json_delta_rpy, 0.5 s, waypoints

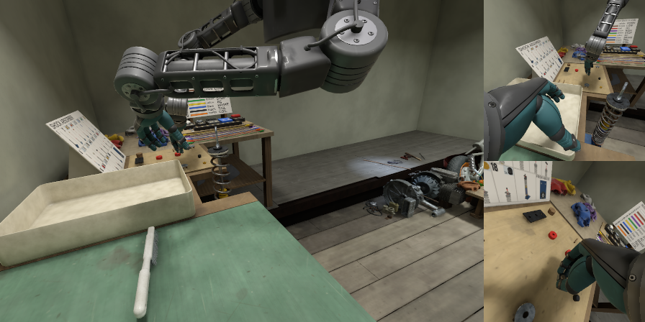R 425 -297 890, -13 3 -99, 22 -97 -6, 12, tips 15 31 125, 24 56 125, 6 59 126, -10 41 57. L 480 129 1032, -43 -25 -87, -51 86 0, 91, tips 15 6 124, 21 -99 125, 4 -100 125, -13 -99 121. Base. Camera 517 737 1182, -33 -88 -35, -93 37 -7

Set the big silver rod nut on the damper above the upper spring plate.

{"right": {"position": {"x": -8.9, "y": 25.1, "z": 23.5}, "rotation": {"roll": 9.2, "pitch": 13.6, "yaw": 28.3}, "grip": 0.00, "thumb": {"thumb_x": 0.9, "thumb_y": 13.2, "thumb_z": -3.5}, "index": {"index_x": -1.2, "index_y": -5.3, "index_z": -1.8}, "middle": {"middle_x": -0.5, "middle_y": -8.1, "middle_z": -3.3}, "ring": {"ring_x": 0.0, "ring_y": 1.8, "ring_z": -1.8}}, "left": {"position": {"x": 0.0, "y": -0.2, "z": 0.1}, "thumb": {"thumb_x": -0.1, "thumb_y": 0.2, "thumb_z": 0.1}, "index": {"index_x": 0.0, "index_y": -0.2, "index_z": 0.1}, "middle": {"middle_x": 0.1, "middle_y": -0.3, "middle_z": 0.3}, "ring": {"ring_x": 0.0, "ring_y": 0.1, "ring_z": 0.1}}, "base": {"forward": -0.1, "left": 0.0, "turn_left": 0.0}}
